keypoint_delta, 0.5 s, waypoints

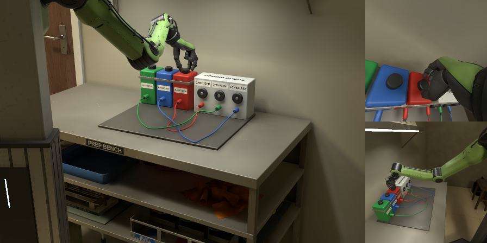R 8 474 1910, 8 100 -4, 79 -4 61, 34, tips 12 27 123, 25 76 126, 4 75 127, -11 43 56. Base. Camera 654, 0 35 94, 100 0 0

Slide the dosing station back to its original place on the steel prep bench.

R467451448498501489525495502t503487502i498503499m502503498r500497509 B500500500
